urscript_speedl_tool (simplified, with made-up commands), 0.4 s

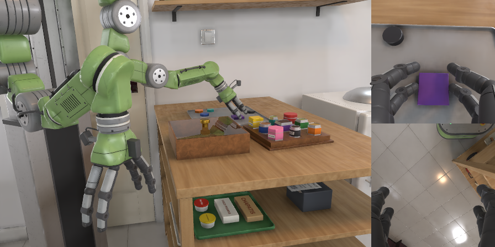R -138 299 519, 0 100 0, 49 0 87, 126, tips 18 -74 147, 18 74 147, -18 74 147, -18 -74 147. L 248 346 1393, 57 82 9, 16 0 -99, 39, tips 18 28 146, 18 -27 146, -18 -30 146, -18 33 147. Base. Camera 1226, -1 27 96, 100 4 0

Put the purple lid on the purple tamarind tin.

right: speedl(in_tool([0.000, 0.002, -0.001, 0.00, 0.00, 0.00]), a=5)
right: rq_move(0)
right: set_thumb([0.000, 0.000, 0.000])
right: set_index([0.000, 0.000, 0.000])
right: set_middle([0.000, 0.000, 0.000])
right: set_ring([0.000, 0.000, 0.000])
left: speedl(in_tool([0.103, 0.060, -0.116, 0.01, 0.00, -0.01]), a=5)
left: rq_move(168)
left: set_thumb([0.000, 0.013, 0.003])
left: set_index([0.000, -0.019, 0.004])
left: set_middle([0.000, -0.014, 0.003])
left: set_ring([0.000, 0.006, 0.003])
set_base([0.000, 0.000, 0.000])
